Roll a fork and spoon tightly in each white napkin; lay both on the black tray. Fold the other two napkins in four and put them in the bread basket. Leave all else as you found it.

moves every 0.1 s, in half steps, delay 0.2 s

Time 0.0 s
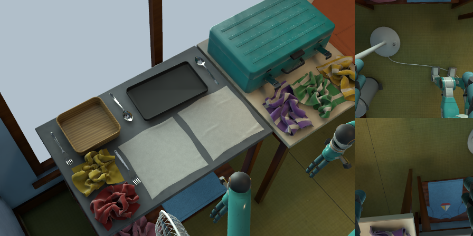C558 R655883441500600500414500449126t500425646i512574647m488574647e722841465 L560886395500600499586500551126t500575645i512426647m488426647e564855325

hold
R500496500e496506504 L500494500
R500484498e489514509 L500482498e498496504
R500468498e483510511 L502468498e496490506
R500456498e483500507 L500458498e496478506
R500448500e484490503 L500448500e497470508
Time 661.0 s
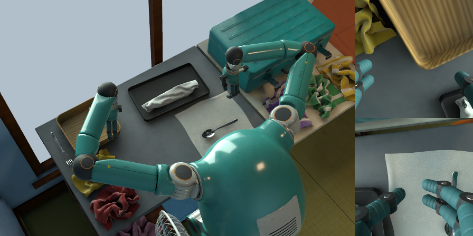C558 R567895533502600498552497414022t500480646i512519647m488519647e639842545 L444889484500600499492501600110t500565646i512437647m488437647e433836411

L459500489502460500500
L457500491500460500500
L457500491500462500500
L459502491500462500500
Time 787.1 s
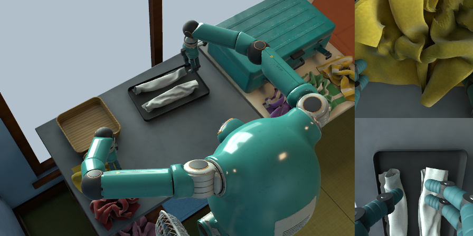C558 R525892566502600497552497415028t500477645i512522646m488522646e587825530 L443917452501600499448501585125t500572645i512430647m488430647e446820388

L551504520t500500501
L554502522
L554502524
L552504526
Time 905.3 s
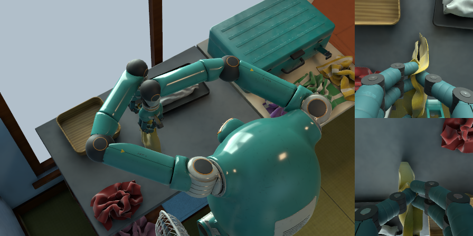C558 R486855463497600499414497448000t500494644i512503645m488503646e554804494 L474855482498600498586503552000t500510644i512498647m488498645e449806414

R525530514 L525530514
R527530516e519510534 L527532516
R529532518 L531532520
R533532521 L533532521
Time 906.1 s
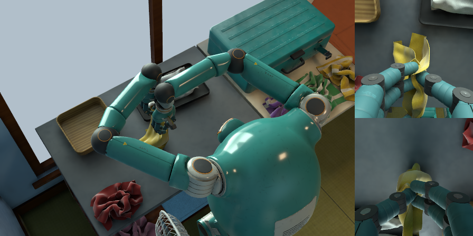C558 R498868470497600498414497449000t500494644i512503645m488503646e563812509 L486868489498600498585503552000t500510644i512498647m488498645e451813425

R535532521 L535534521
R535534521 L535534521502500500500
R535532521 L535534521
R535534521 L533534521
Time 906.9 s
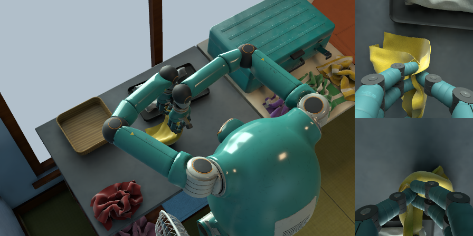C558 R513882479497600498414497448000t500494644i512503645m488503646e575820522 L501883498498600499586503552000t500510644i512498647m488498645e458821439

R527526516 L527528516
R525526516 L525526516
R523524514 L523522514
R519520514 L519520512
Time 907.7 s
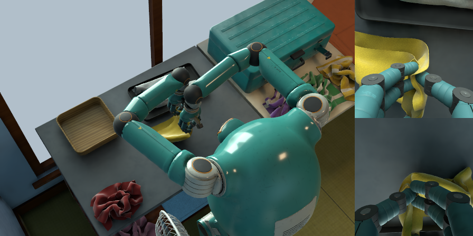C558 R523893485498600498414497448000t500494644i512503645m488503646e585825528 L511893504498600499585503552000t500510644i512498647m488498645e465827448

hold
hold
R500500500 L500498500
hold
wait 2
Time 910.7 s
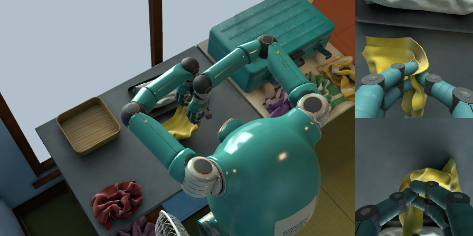C558 R530883490498600499414497448000t500494644i512503645m488503646e593820533 L518883510497600499585503552000t500510644i512498647m488498645e471823455

R458450475 L458450475
R456446475 L456446475
R456446475 L454446474
R454448472 L454446474
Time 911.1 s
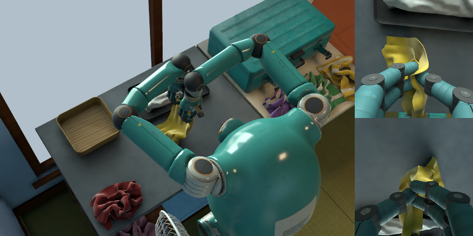C558 R521872485497600499414497448000t500494644i512503645m488503646e585814528 L509872505497600499586503552000t500510644i512498647m488498645e465817448

R454452472 L454450472
R454454472 L454454472
R454458472 L454458472
R456464473 L456462475
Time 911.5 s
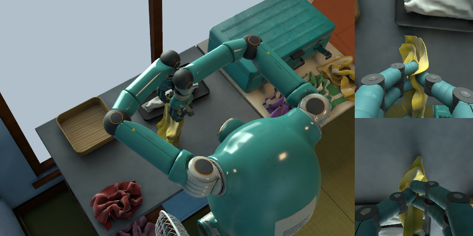C558 R511861480497600499414497448000t500494644i512503645m488503646e576808521 L499861499497600498586503552000t500510644i512498647m488498645e459811440

R456468473 L456468473
R456472473 L456472473
R456474473 L456474473
R458480473e469482455 L458480475
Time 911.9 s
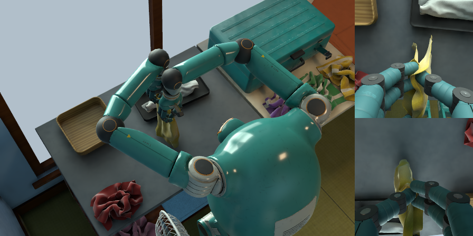C558 R501853474497600498414497448000t500494644i512503645m488503646e567803513 L490854493497600498586503552000t500510644i512498647m488498645e455807431

R462488475e471486458 L460486477
R464494479e475494460 L464494479
R465498479e477498462 L465498479
R469500482 L469498482
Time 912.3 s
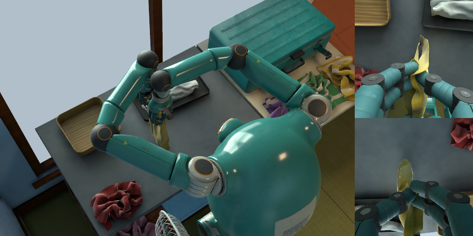C558 R493850468498600498414497448000t500494644i512503645m488503646e561800503 L481850488497600498585503552000t500510644i512498647m488498645e452805423

R475502484 L475502484
R485500491 L485500491
hold
R500500500
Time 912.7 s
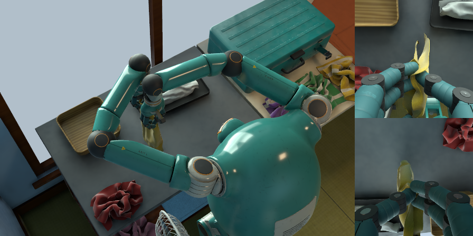C558 R486849465497600498414497448000t500494644i512503645m488503646e556800495 L475850484497600498585503552000t500510644i512498647m488498645e450805417

hold
hold
hold
hold
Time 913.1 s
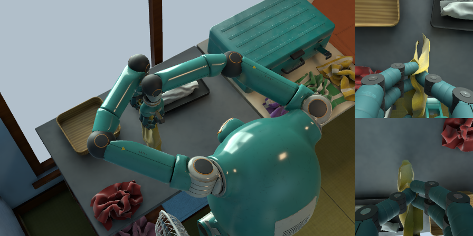C558 R486849465497600498414497448000t500494644i512503645m488503646e555800494 L474850484497600498586504552000t500510644i512498647m488498645e450805416

hold
hold
hold
hold
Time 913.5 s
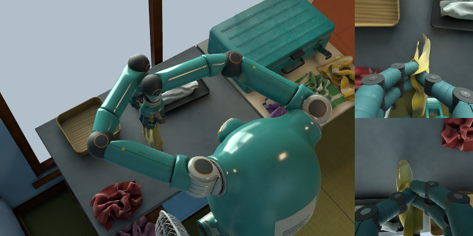C558 R486849465497600498414497448000t500494644i512503645m488503646e555800494 L474850484497600498585504552000t500510644i512498647m488498645e450805416

hold
hold
hold
hold
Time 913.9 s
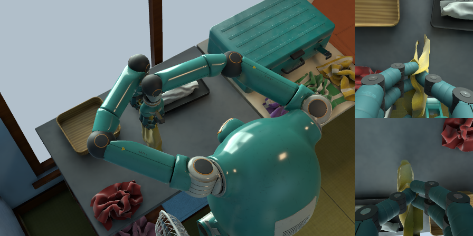C558 R486849465497600498414497448000t500494644i512503645m488503646e556800494 L474850484497600498586504552000t500510644i512498647m488498645e450805416

hold
hold
R508506505 L508506505
R515512509 L515512509500500498500
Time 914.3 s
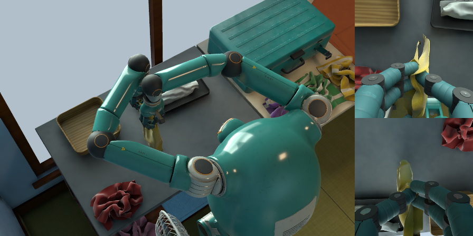C558 R486849465497600498414497448000t500494644i512503645m488503646e556800494 L474850484497600498586504552000t500510644i512498647m488498645e450805416

R521516514 L521516514
R523516514 L523516516
R525516516 L527516516
R529516516500498498500 L529516516
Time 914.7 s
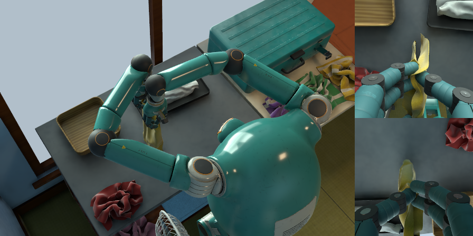C558 R490852466497600499414497448000t500494644i512503645m488503646e557801498 L478852486498600498586503552000t500510644i512498647m488498645e450806419

R533518519 L533518519
R536518521 L536518521
R536518523 L536518523
R536520523 L536520523
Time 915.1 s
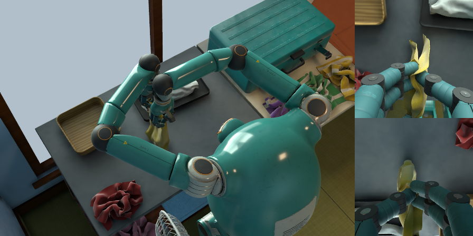C558 R496856470498600499415497448000t500494644i512503645m488503646e561803505 L484856490498600498586503552000t500510644i512498647m488498645e452808424

R536522521e529508536 L536522521
R536522521e531506535 L536524521e514506531
R536524521 L536524523
R536524523 L538524523
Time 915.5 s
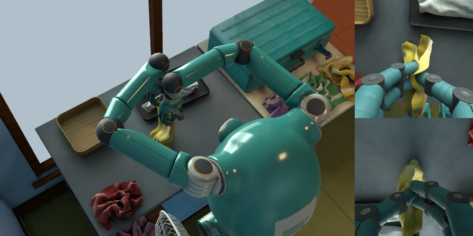C558 R504860475497600499415497448000t500494644i512503645m488503646e568805513 L492861494498600498586503552000t500510644i512498647m488498645e454810431

R536528523 L538530521
R536528523 L536528523
R536528521 L534528523
R536530521 L535530521
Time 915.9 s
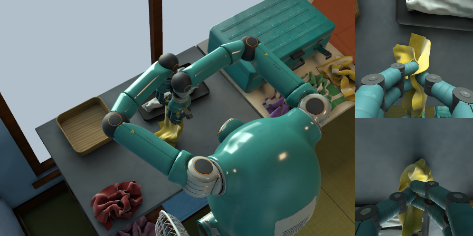C558 R512866480498600499415497448000t500494644i512503645m488503646e574808520 L500866499498600498586503552000t500510644i512498647m488498645e458813438

R535532521 L535530519
R533530519 L535530519
R533530519 L535532521
R533532519 L533534519
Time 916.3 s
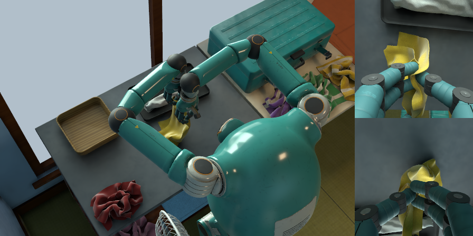C558 R520873484498600499415497448000t500494644i512503645m488503646e581812526 L508872503498600498586503552000t500510644i512498646m488498645e463816445

R533534519498500500500 L533534519
R533534519 L533534519
R533534519e533512517 L533534519
R531534518 L531534518502498500500
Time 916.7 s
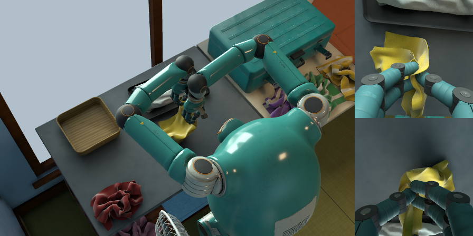C558 R527880488498600498415497448000t500494644i512503645m488503646e588817530 L515880508498600498586503552000t500510644i512498646m488498645e468820451

R529534518 L529534516
R529534516 L527534516
R527534516 L527534518
R525532516 L525530516
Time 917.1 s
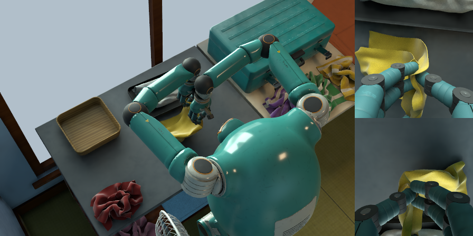C558 R534887492498600498415497448000t500494644i512503645m488503646e595820534 L522887511498600499585503552000t500510644i512498646m488498645e473825456

R515520509 L515520509
R506506504 L506508502
R500500500 L500500500
hold
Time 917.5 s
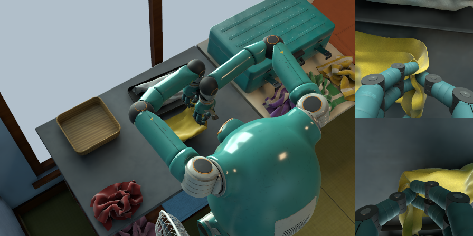C558 R538892494498600498415497448000t500494644i512503645m488503646e600823535 L526892514498600499585503552000t500510644i512498646m488498645e477828459

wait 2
R492498495 L494498496
R487496491502502502500 L487494491500502500500
R483496489 L483494489
R483498489 L483498489
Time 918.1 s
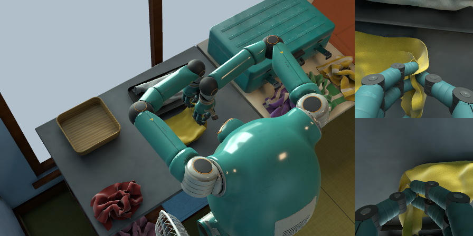C558 R537892494498600498415497448000t500494644i512503645m488503646e600823535 L526892514498600499585502552000t500510644i512498646m488498645e477828459

R483498489 L483500489498500500500
R483500489 L481500488
R479502486 L479500486
R479504484 L479504484
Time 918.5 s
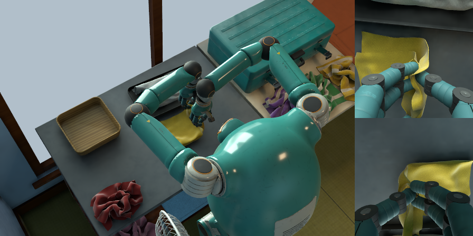C558 R534892492497600499414497448000t500494644i512503645m488503646e596823534 L522892511498600498586503552000t500510644i512498646m488498645e474827456

R477506484 L477506484
R475510484 L475510484
R475514484 L475514484
R475514484 L475516484
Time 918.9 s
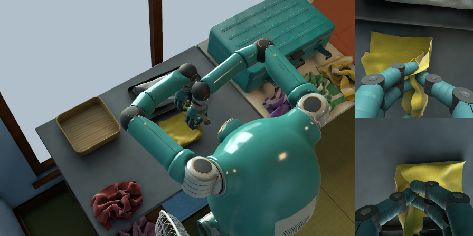C558 R529892489497600499414497448000t500494644i512503645m488503646e591824531 L517892508498600498586503552000t500510644i512498646m488498645e470828453

R477514484 L477514486
R479516482 L477514486
R479518484 L479516486
R479518486 L479518486
